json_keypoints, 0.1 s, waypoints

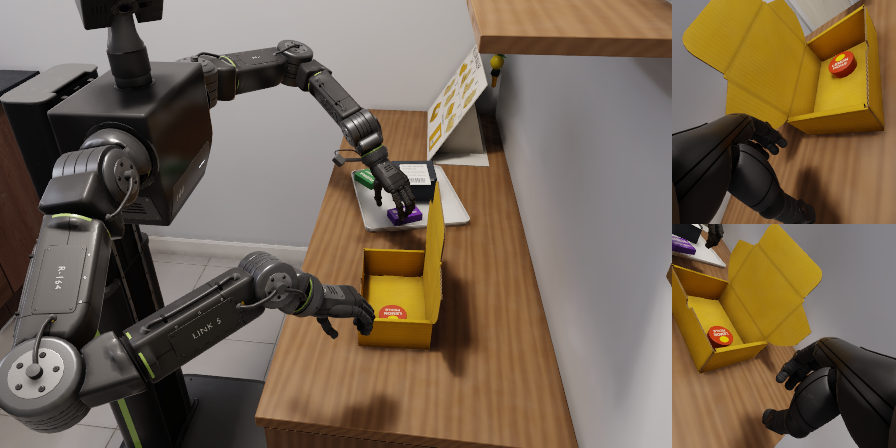R 448 -226 163, 15 9 -99, 85 49 17, 30, tips 12 18 104, 17 60 105, 3 61 105, -10 61 102, -23 62 92. L 505 204 126, 10 8 -99, -73 68 -2, 65, tips 12 0 105, 18 -78 105, 3 -78 105, -11 -78 102, -23 -77 91. Base. Camera 526 -858 801, -12 82 -56, 99 13 -2
{"right": {"points": [430.9, -237.3, 280.9, 426.9, -238.7, 158.3, 469.8, -214.1, 167.0], "thumb": [12.1, 17.7, 104.1], "index": [17.4, 60.3, 105.1], "middle": [3.0, 60.9, 104.9], "ring": [-10.2, 61.4, 102.2], "little": [-22.5, 62.2, 91.8]}, "left": {"points": [492.4, 194.3, 244.6, 473.5, 232.9, 124.7, 535.8, 174.5, 126.5], "thumb": [12.3, 0.0, 104.6], "index": [17.8, -78.0, 105.3], "middle": [3.4, -78.1, 105.3], "ring": [-10.9, -78.5, 101.9], "little": [-22.6, -76.7, 91.0]}, "base": [0.0, 0.0, 0.000]}

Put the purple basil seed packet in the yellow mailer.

{"right": {"points": [431.0, -237.5, 280.7, 427.0, -239.4, 158.2, 470.0, -214.6, 166.7], "thumb": [12.1, 17.8, 104.1], "index": [17.4, 59.9, 105.1], "middle": [3.0, 61.0, 104.9], "ring": [-10.1, 60.6, 102.1], "little": [-22.6, 62.4, 91.8]}, "left": {"points": [502.1, 281.6, 244.1, 494.1, 327.2, 125.5, 544.5, 258.3, 126.3], "thumb": [12.4, 0.6, 104.6], "index": [17.7, -77.8, 105.3], "middle": [3.4, -78.0, 105.3], "ring": [-10.9, -78.3, 101.9], "little": [-23.5, -80.0, 89.5]}, "base": [0.0, 0.1, 0.000]}
